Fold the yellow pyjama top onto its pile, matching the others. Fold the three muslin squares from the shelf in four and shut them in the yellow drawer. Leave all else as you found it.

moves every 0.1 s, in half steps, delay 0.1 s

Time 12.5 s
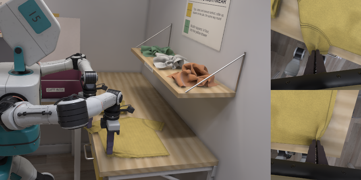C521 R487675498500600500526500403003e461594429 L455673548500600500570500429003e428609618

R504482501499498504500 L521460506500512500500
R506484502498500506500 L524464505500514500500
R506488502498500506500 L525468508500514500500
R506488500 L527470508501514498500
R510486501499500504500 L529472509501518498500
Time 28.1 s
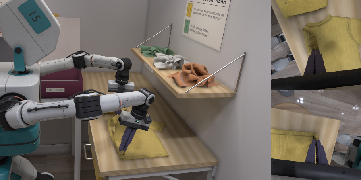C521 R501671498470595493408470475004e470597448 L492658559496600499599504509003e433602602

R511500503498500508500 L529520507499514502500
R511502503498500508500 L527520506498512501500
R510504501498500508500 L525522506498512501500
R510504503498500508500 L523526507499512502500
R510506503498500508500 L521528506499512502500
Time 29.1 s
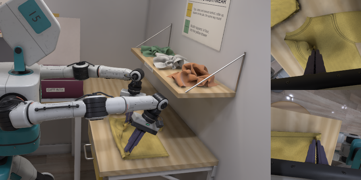C521 R506673500456589489414455477004e474606465 L505672562490599497598510485003e439612578

hold
hold
hold
hold
R500504500 L500504500502500494500
R500506500 L496510501503500489500
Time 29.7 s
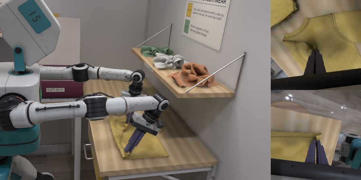C521 R506673500456589489414455477004e474606465 L505672563490599498598510485003e439612582

R499506502498500501500 L494510500502500486500
R499504502498500499505 L494506498500500487510
R502502501 L496504499501502490508
R502500499501500498514 L500502500500502494518
R502500501 L502500499499500496500
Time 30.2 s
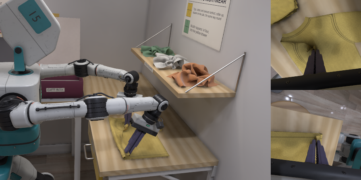C521 R506674500456589488414455477018e474606466 L504674563502600501599499484012e436611597

R506500502501500496500 L504500501501500496513
R510502503502500492500 L506500502502500494500
R511502503503500489504 L510500503502500492509
R515502505503500489500 L515500505502500492500
R520500504504500487500 L520500504503500490500
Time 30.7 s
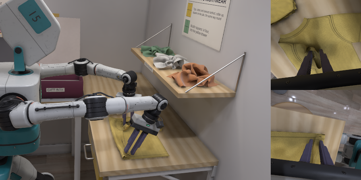C521 R508675500462592490411461476022e473604463 L506674563507600502598493484026e436611599

R522502504505500485500 L524498503502500488500
R523500507503500482500 L524498503502500486500
R525500508503500482500e493480488 L529498502505500485500
R525500508505500483500 L530496499505500485500
R522500504505500483500 L526494497505500485500
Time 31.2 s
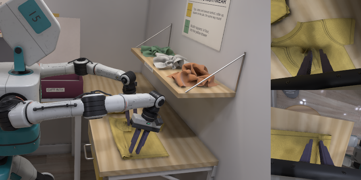C521 R515675502477597493406476475022e472600459 L513674564519598505597482484026e436610599

R518498503506498481504 L519494499504500487505
R512494502506494481500 L508490500504504487500
R508486500506488481509 L501482502504508487510
R505474497506486481500 L497472503505508489500
R505462497506484481514 L494466505507508490504
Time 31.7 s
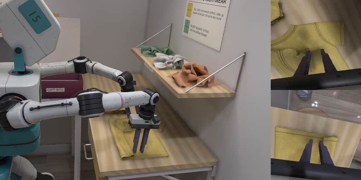C521 R518673503495600498405494468030e469595450 L516671564532594508593470479036e434607603

R506454495506484481500 L490460505505508489500
R504454495505486483500 L489458507505508491500
R501470496503492490500 L493474504504504495500
L496492501
R500502500 L499502502500500500500
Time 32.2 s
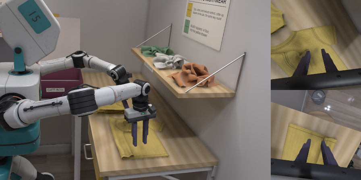C521 R519663502509600502410509458036e466590442 L514662565540591511589464472040e431603608

hold
L500500500
hold
R498500499 L498500499 B501500500
R494500500 L492500500 B503500499
R490500497 L488500498 B506500498
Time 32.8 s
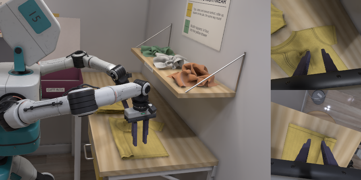C521 R519663502508600502410508458036e466590442 L514662565540591510589464472040e432602609

R487500496 L487500496 B508500498
R482500497 L482500497e493488508 B509500498
R479500500500498500500 L477500499 B511500497
R477500500 L475500499 B513500497
R476502497 L474502497499498502500 B514500497
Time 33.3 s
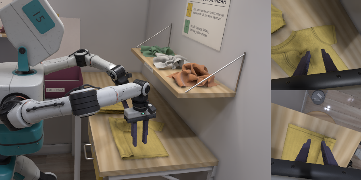C521 R519663501508600502409508458036e468590440 L514662565540591510589464472040e435601612

R474500497 L470500497 B515500496
R471500498500498500500e491490489 L468498497 B515500496
R471500498 L470500498500498500500 B515500496
R471500500 L469500500 B515500496
R473500499499498502500 L471500500 B515500496
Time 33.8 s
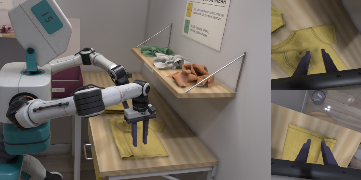C521 R519663501509600502409509459036e473588437 L514662564540591510589464472040e443599618

R475500499 L473502499 B514500496
R477500500500498500500 L473502499500498500500 B513500497
R479500501 L475500502 B512500497
R483500502 L479498503 B510500497
R487500503 L485500500499498502500 B508500498
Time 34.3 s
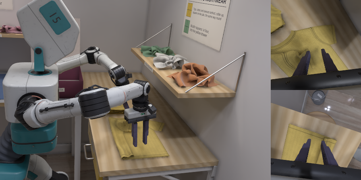C521 R520663501509600502409509459036e477587435 L515662565540591510589464471040e449598622

R489498501500498500500 L487500501 B506500499
R493498502 L491500502 B504500499
hold
R498500501
R499500504 L498500501
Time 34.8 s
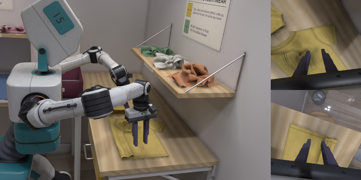C521 R520663502509600502410509458036e478587435 L515662565539591510589465472040e450598623

hold
L500500502
hold
hold
R504504501510502502500 L506506501486496497500
R506510501520504503497 L512512503475492494497
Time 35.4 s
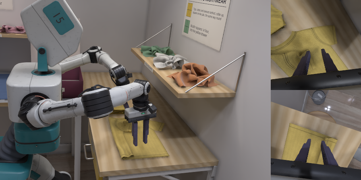C521 R520663502509600502410509458036e478587435 L514662565539591510589465472040e450598624

R508512502522504504500 L515514506471492493500
R510512502521504505500 L515512504471492493500
R512510503523504506500 L517512504469490494500
R514510502524504504500 L519512505469490494497
R516510502524506504500 L521510507469492492500
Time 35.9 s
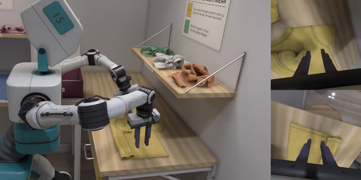C521 R522666503505598521408512464033e477594427 L518665566545589490588454490037e445606635

R515510504522506504500 L521510505469492492500
R515508504522504504500 L523510506471492493500
R518508503521504505497 L525510506471492493500
R520510503517502506500 L527510507473490499500
R521510505513500505500 L529510509477488509497
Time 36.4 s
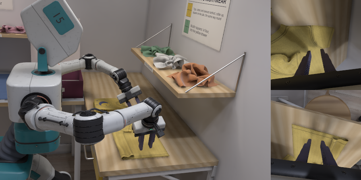C521 R527669504501591542405515471033e475603421 L525668568553578468584448513034e437618644

R525508506511500505500 L533508508479488511500
R528508505509502506500 L533508508479490511500
R529508507509502506500 L535508509479490511500
R531508508511500505500 L539506510479488509500
R531508506511500505500 L539508510479488509500
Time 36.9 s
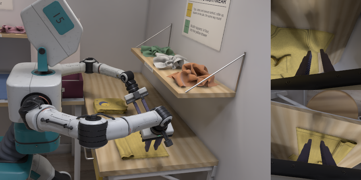C521 R534671506496586551404512473030e479607424 L534670571549576457587462532031e440623642

R530506506509500506497e517506523 L536508511479488511500
R527506507509500506500 L533506508479490511497
R525504506509502504500 L533504508481490510500
R523506506505502505500 L529506507487490511500
R521504505501500504500 L527504507493492513500
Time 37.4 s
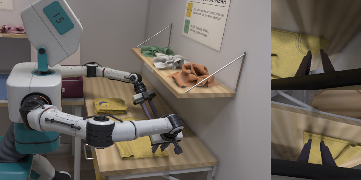C521 R541673507492581558404509474029e483609429 L543672573546572448586477545031e443627638

R517504504499500506500 L525504506495494513500
R517504504499500506500 L525502506495494513500
R515504504499500506500 L523502506495494513500
R514502503499500504500 L521502505495496513500
R514500503499500504500 L519502505497496514500
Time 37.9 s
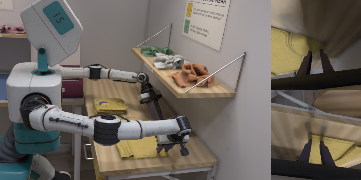C521 R547674508487581557403503474027e488612439 L550673575539574446585493552028e451627627

R512502503499500506500 L517500504497494512500
L512500503
L504500501500498502500
L500500500
hold
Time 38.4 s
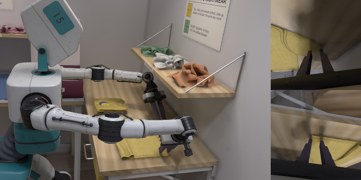C521 R548674509484581557404500474027e490612442 L553673576536576445584500554028e455626622

R502502500
R502506500 L500508500
R500512500 L500516500
R500514500 L500518500
R500512500 L500514500
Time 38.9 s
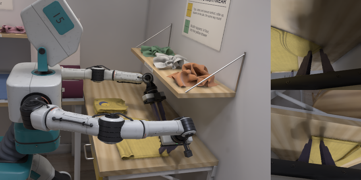C521 R548676509484581557403500474027e490613443 L553676576536576445584500555028e454627622

L500512500
hold
hold
R500508500
hold
R500506500
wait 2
R498506500498500500493 L498510500500500502493
R496506499 L496510499
R494508499500500500490 L493510496502500500490
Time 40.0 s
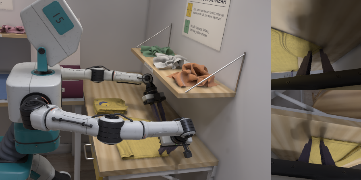C521 R548676509485581557403500474027e490613442 L553676576536575445584500555028e454627622

R493506496 L491510496
R493506496500500502491 L493510496
R492506498 L493510496500502502491
R492506498498500500495 L491510496500502502491
R493506496 L493512496501500502495
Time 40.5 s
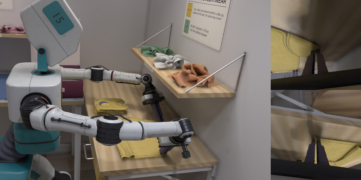C521 R546676509485581557403500474002e488613439 L552676575537575445584499554008e453628625

R495508497 L492510498
R496508499500500502500 L494510499
hold
R498506500 L498512500
hold
hold
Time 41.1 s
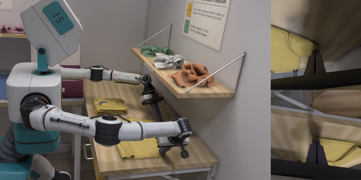C521 R546676508485581557403500474002e488613439 L551676575537575445584499555002e452628625

hold
R498504500500500498500 L496504499503502495500
R498502500501500496500 L494496499505504487500
R498500500500498494500 L490488498506504483500
R498498500500498492500 L488480497504504483500
R499496498502500492500 L488476497504504483500
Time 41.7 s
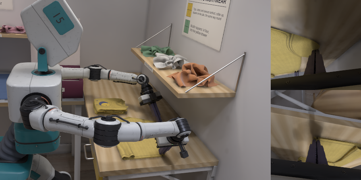C521 R545676508489581557404505474002e487612436 L549673574544573447584487552002e448628632

R499494498502500492500 L486474497506504483500
R498492500501500490500 L480472497509504482500
R498492500499502487500 L474470495513506483500
R494490499500502485500 L469468494514508485500
R493490496500500484500 L463468491514506485500
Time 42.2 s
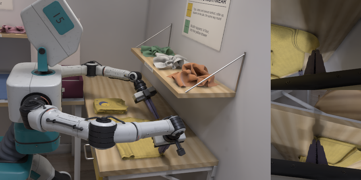C521 R545674508496581558404514474002e484611431 L544666573552570451583470547002e442625639

R491490496500500484500 L459470491515506483500
R490492498500500485500 L457472491514506485500
R490492498498502485500 L455474490517506492500
R489492495496502483500 L455480490519504497500
R487492493496504483500 L453480490521504497500
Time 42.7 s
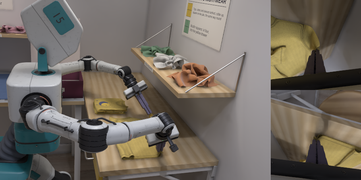C521 R542672507510582557407528475002e478609423 L532659570559570459581454537002e436619646

R489492495496504483500 L451480489521504497500
R489494495494502484500 L453486490521504499500
R487496495496502484500 L455492490521502499500
R487498495495504486500 L459500491519502499500e499472498
R486500497495504488500e485490488 L461504490517504498500
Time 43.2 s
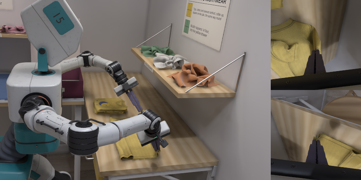C521 R539670505525581553413543477002e471607415 L519655568560576473580445524002e434610646

R488500497495504488500e485490488 L465510491515504498500
R489500495496504491500e487496488 L465514493515504498500
R489502495496504491500e487498488 L467516493517504498500
R489502495495504488500 L471518493517502498500
R488502497495504488500 L473520493515502498500
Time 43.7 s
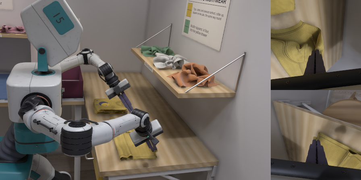C521 R535670504536580548417551478002e467606412 L510659565561578483580441513002e435607644

R490502498496504491500 L474520495515504498500
R491502496496502493500 L476520496513504499500
R491504496496502493500 L479520495511502499500
R490504498498504493500 L481522495510502501500
R492504498498504493500 L483522496510504501500
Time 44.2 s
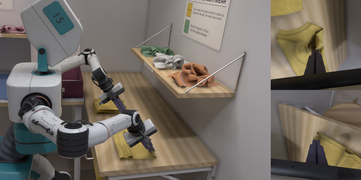C521 R533671503543579544420556479002e465606410 L503664564561578490579439504002e438607642

R493506496496504493500 L482524497511504499500
R493506496496504493500 L485526496511502499500
R492508498498504493500 L486526497510502501500
R494508499498502493500 L488526497508504500500
R496504499 L494516499506502500500
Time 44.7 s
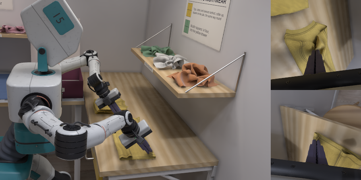C521 R531672503549577541423560480002e464607409 L500670563561579495579438496002e441608639

hold
L500500500
hold
hold
L498494501496506501500
L493488502491510504500
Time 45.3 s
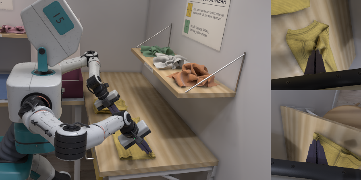C521 R531673503550577540423561479002e464607409 L499671563561579494579439494002e441609640

L491488504491512504500
L491490502491512504500
L492494500491512504500
L491496502489512503500
L491498502489510503500
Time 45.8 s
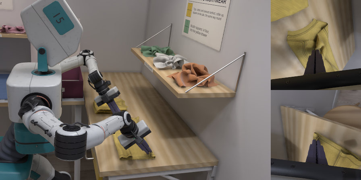C521 R531673503550577540424561479002e464607409 L497669563557580480580441491002e432610647

L491500502490508506500
L489504501490508506500
L489504501488508505500
L489506501488508505500
L490506499490508506500
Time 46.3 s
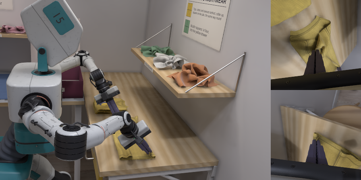C521 R531673503550577540424561479002e464607409 L494669564552580469582443491002e427612652

hold
L498502500498502501500
hold
hold
L496502493500496500500
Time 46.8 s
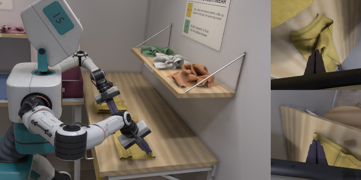C521 R531673503550577540424561479002e464607409 L493670563549579464583445491002e424614654

L491504485498494501500
L490504483497492503500e512494495
L493504486497492503500
L493504488497494503500
L492504490497496503500
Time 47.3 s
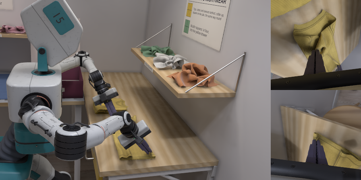C521 R531673503550577540424561479002e464607409 L491671560550579465584446498002e427614652

L494504490498496501500
L496504491498494501500
L496504493495494503500
L497502495
L499502498498498501500
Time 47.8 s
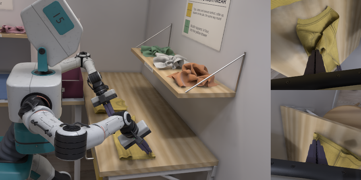C521 R531673503550577540424561479002e464607409 L490672558550579465585448503002e428615651

hold
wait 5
R498502500 L500502500
R498504500500500500510 L500506500500500500510
R498504500500502502507 L500506500500500500508
R498502500499502504516 L498502500500500500518
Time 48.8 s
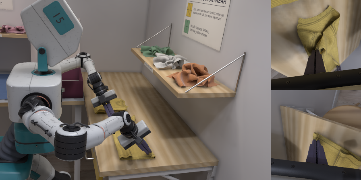C521 R530673502550577540423561479002e464607409 L490673557550579465585448504006e428615651

R498500500499500506500
R496502499498500508508 L498498500500500500515
R492502498497500512500 L496498499
R488502497496500517507 L490500499500500500504
R485502496495500519500 L486498498
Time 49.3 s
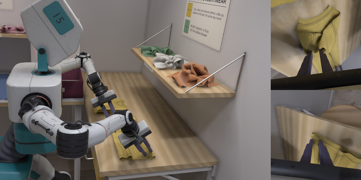C521 R529674502545581538419555479020e465606410 L489673557550579465585448504025e428615651

R480502497495500519500 L484496500
R479500495495500521500e508484510 L487490503501504502500
R477500494495500521500e509484513 L488482505500510506505
R477502494495500521500e508486510 L488472507500512508500
R475502494495500521500 L489464510500512506503
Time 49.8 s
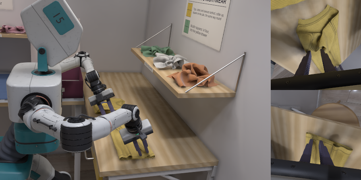C521 R524674501529590534410538477021e468603413 L485671558547580463586450501034e426614652

R479500495495500519500 L491462512499510506500
R483498496496498517504 L492462514500512506500
R486496497497494514500 L493466519505514505500
R489492495497492505507 L493472521508516502500
R491484494498490501500 L491476527511518499500
